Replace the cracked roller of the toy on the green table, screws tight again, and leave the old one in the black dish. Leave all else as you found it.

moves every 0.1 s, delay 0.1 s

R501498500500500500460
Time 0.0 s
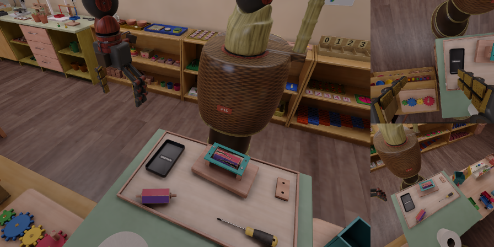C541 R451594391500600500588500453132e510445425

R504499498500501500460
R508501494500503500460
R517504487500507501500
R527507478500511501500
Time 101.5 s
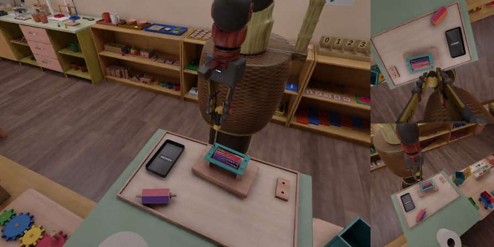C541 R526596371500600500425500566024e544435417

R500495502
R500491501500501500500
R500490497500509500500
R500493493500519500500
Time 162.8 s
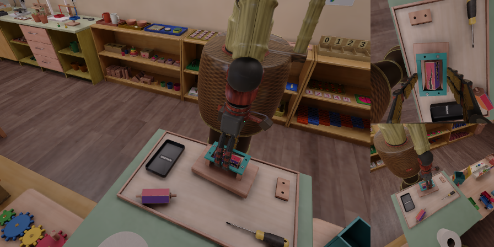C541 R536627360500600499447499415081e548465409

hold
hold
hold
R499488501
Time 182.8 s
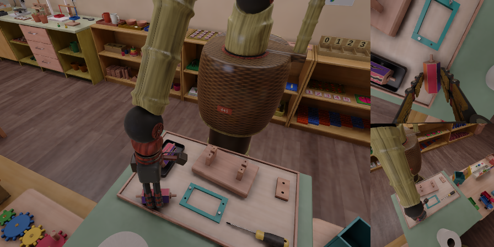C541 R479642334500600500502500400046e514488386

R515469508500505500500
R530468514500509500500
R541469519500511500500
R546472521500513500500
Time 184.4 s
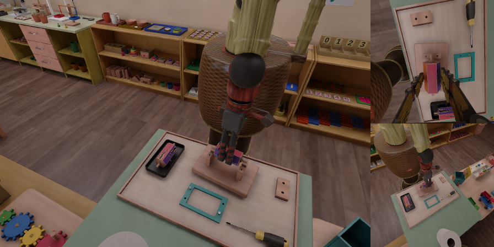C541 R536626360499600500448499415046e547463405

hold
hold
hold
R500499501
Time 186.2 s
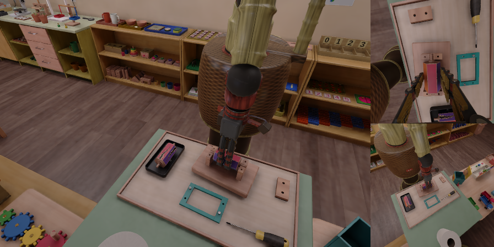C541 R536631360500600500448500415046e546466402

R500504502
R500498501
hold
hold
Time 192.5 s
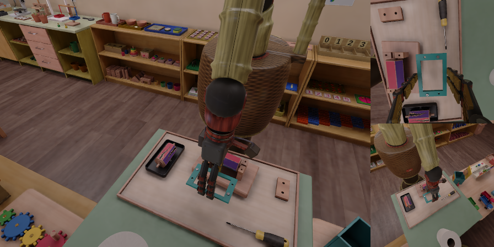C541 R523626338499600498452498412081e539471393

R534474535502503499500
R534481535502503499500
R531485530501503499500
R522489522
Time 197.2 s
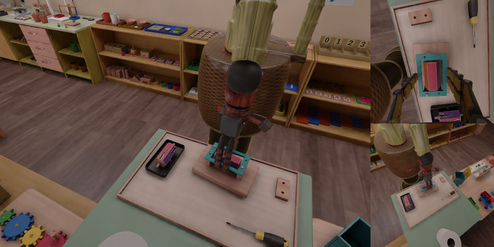C541 R536628360501600500447500415081e546464403

hold
R500500501500500501513
R500499501
hold
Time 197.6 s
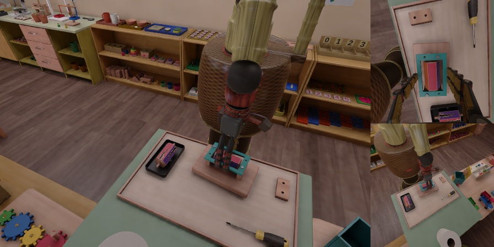C541 R536628360500600500447500415081e546464403

R500499501500500500500
hold
hold
hold
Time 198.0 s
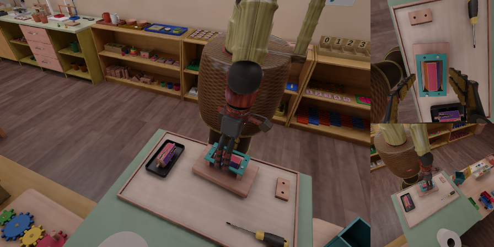C541 R536628360500600500447500415095e546464403

hold
hold
R500488501
R501477499500500500460
R505474486500499500460
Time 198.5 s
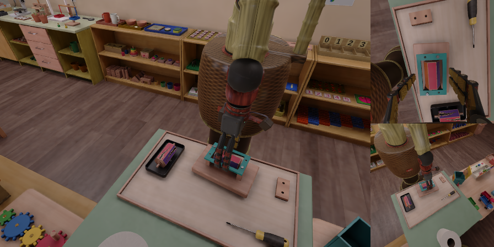C541 R536626360500600500447500415095e547463404

R512480472500498500460
R518490456501496501500
R522498445501495501500
R524501442500495501500
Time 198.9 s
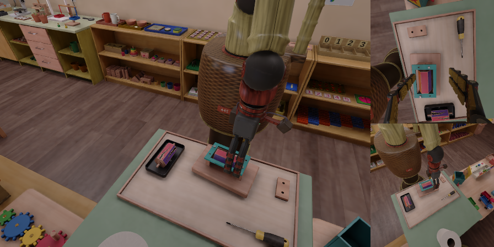C541 R542619346499600501451500413095e550461402

R524502443499495500500
R523506445499495500500
R522513447499496500500
R521518451499496500461
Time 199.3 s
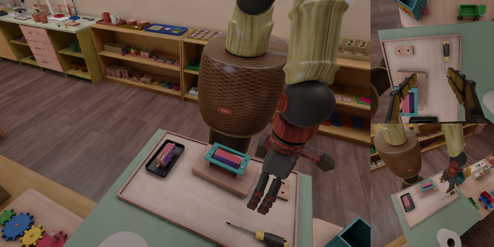C541 R552622322497600502457501410085e555469387

R518520457499496500500
R513515469
R508509481498498500500
R503502492498499500500
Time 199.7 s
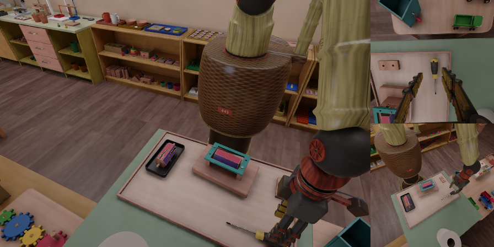C541 R559630305497600503461501408051e560481374

hold
hold
hold
hold
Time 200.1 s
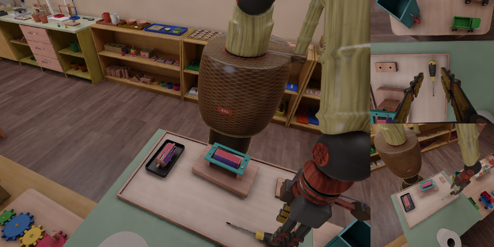C541 R560630304497600501462500408050e560482373

hold
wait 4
R499508501
R499519501500501500500
R500528502
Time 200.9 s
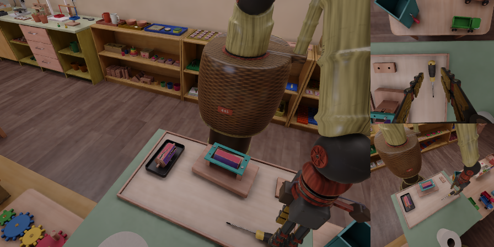C541 R560633304497600501461500408050e560483372

R500528501
R500521502
R500511502
R500503501
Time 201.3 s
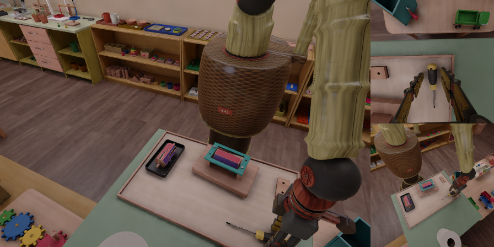C541 R560644304497600502461500408050e560491368

hold
hold
R499498501500500499460
R499498501500500499460e500506502
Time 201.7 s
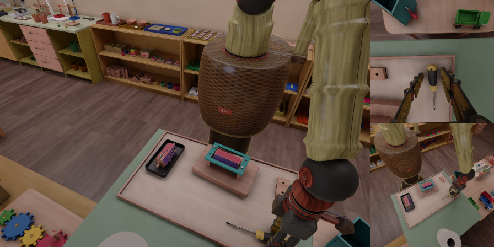C541 R560645304497600502461500408050e560492368

R499498501500500500460
R500497501
R500498501500500500460
R500498501500500500460
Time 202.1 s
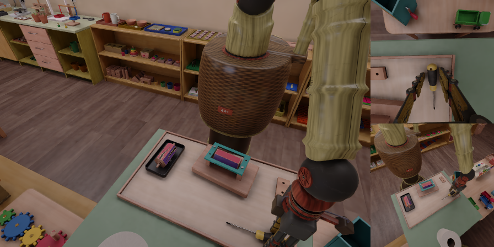C541 R560644304497600502461500408038e560493368

R500498501500500500466
R500498501
hold
hold
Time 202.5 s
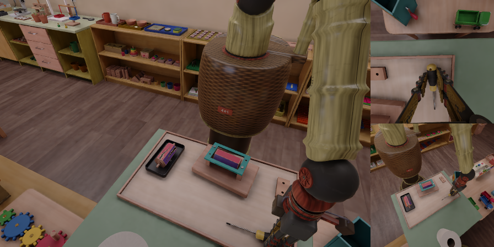C541 R560645304497600502461501408025e560493368

hold
hold
R500489502
R501478503498501498509
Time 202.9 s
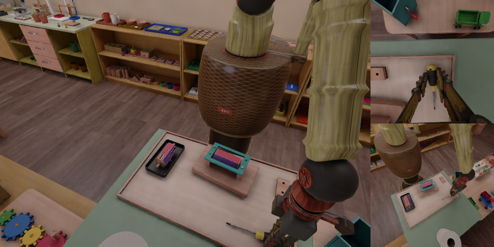C541 R560644304497600502461501408025e560493368

R508467508495502491500
R514462517493503484500
R518461522491504480500
R518464524490505477500
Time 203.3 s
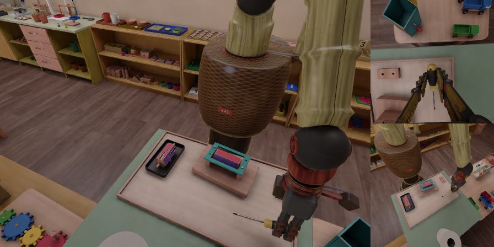C541 R564631308512599494458499409026e558482376

R516470525489505476500
R514474526488505476500
R513479529488505477500
R510482528488505479500e488506534
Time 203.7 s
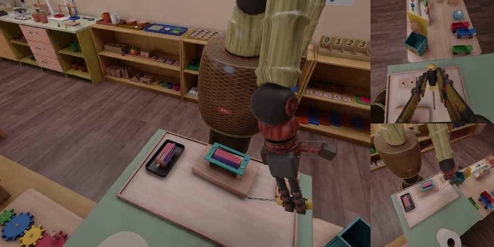C541 R570620319541588476451500413026e551475395

R503496521491503484500e487508512
R495509513495502491500e486511494
R487510510501501500500
R483500511505500508500
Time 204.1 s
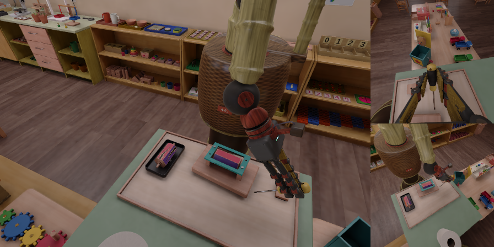C541 R571620327555576466447500415026e546477403

R483490513508499514500
R484487513510500516507
R485486511511500517500
R485489511511500517506
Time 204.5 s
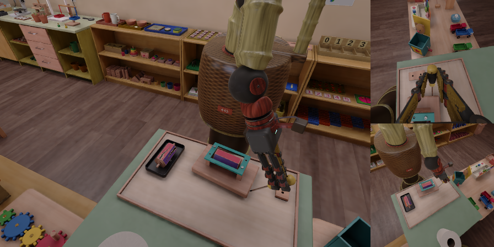C541 R564617331540588475447500415026e547469403

R484490510511500517500
R483492511511500516500
R483493511511500517500
R485495511511500517500
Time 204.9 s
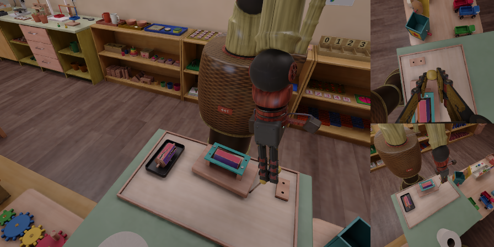C541 R557614335519598489447501415025e551457397

R488496508508500514500
R491497506506500510490
R494497504503500506500
R497498503502500503500
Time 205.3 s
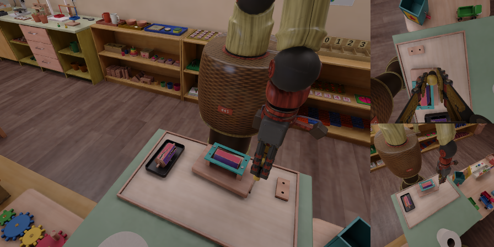C541 R553613337502600499447500415025e554453391

hold
hold
R500498501
hold
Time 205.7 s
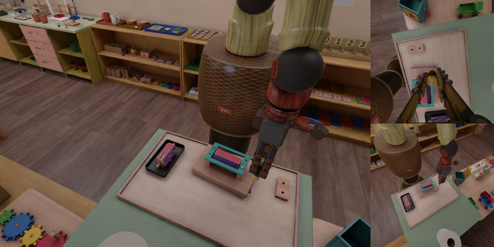C541 R552613338501600500447500415024e555453390

hold
hold
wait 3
R500492501
R501485501499497500500
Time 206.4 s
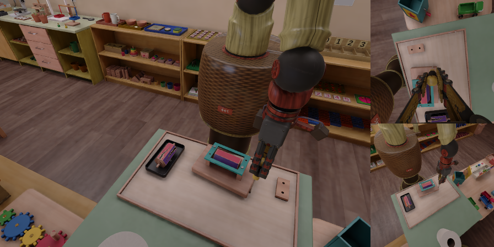C541 R552613338500600500447500415024e555453390

R501481502499485500500
R500482504500470500500
R499485505501456500500
R497487505500448500500
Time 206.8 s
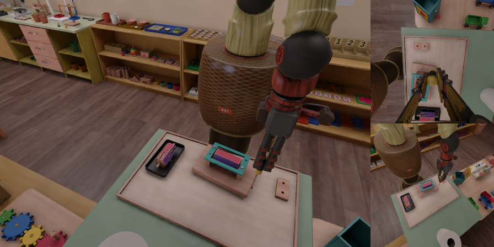C541 R553606338500600500474500403024e556449395

R497489507500444500500
R497489507500443500500
R497489506500442501500
R497489506500443501500
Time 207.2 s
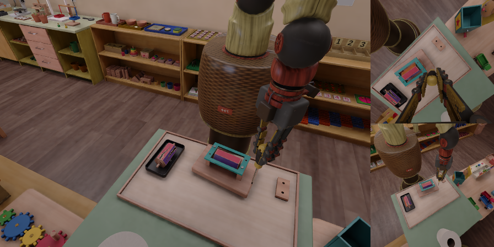C541 R552602340500600500552500415024e555446399

R498489506500443500500
R497488506500443500500
R497488506501443500500
R497489506501443500500
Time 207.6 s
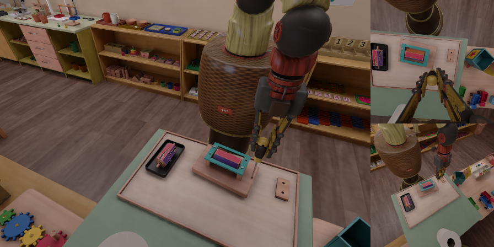C541 R551598343500600499598500481024e555443403

R497489506500443500500
R497489506500443500500
R497489506500442500500
R497490506500442500500
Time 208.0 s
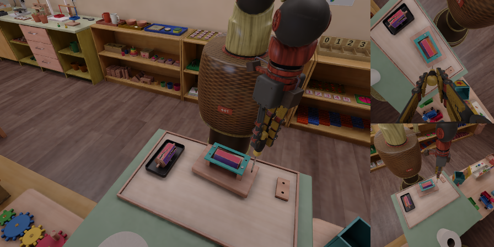C541 R550594345500600500580500559024e555441406

R497494507500443500500
R497498509500443500500
R497500510500443500500
R497499511499443500500
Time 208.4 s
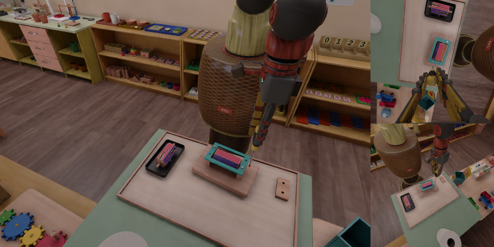C541 R548592347500600500510500599024e555439409

R497499511499443500500
R497500511500444500500
R497501510500448501500
R497502509500455500500
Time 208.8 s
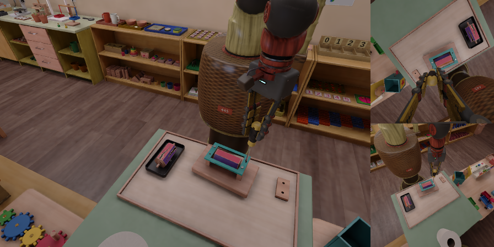C541 R547593351500600500435500576024e554438412

R498504506500472500500
R499505503500488500500
hold
hold
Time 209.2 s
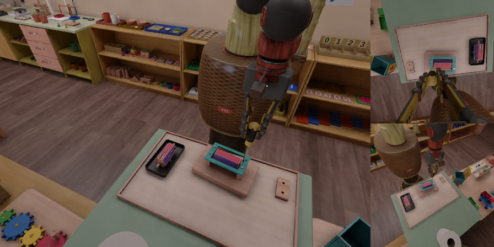C541 R547595353500600500413500549024e554439411

hold
hold
hold
R499499501
hold
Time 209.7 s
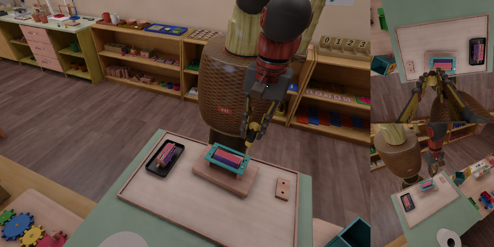C541 R547595353500600500413500549024e554439411

hold
hold
R498498501
R496499501
R496499502
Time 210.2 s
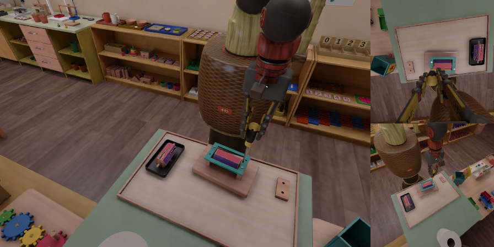C541 R546595353500600500413500549024e554439411

R497500503
R497499503
R497499503
R497498503
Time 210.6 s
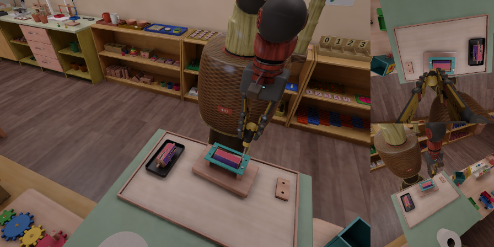C541 R545596353500600500413500549024e553439411

hold
R498498502
hold
hold
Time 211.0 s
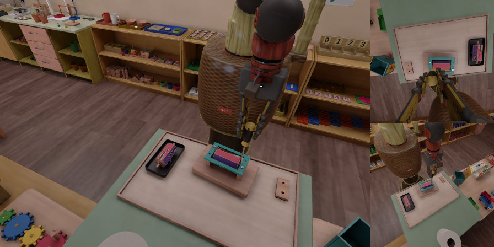C541 R544596354501600499413501549024e553439411

hold
R501493500
R503488497
R503489491
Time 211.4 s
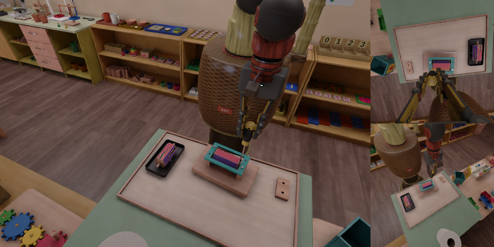C541 R545594353500600500413500549024e553439412

R502494488
R501498491
hold
hold
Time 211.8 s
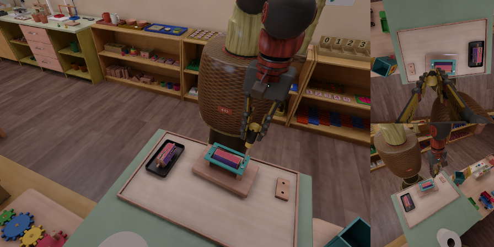C541 R546592349500600500413500549024e553439410

hold
hold
hold
hold
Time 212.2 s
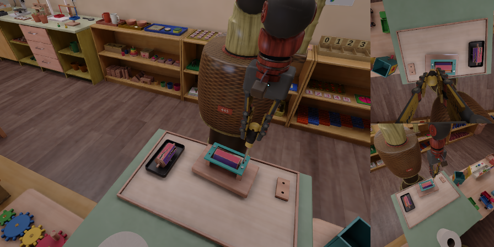C541 R546592349500600500413500549024e554438411

hold
hold
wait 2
R499500500
R498502499
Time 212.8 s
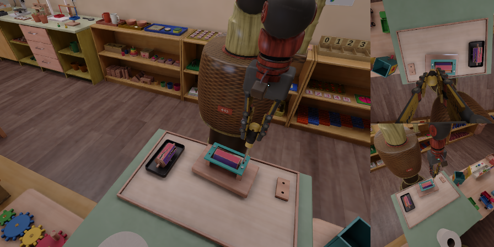C541 R546592349500600500413500549024e553438411

R498503499
R499503500
R500502501
R500502502
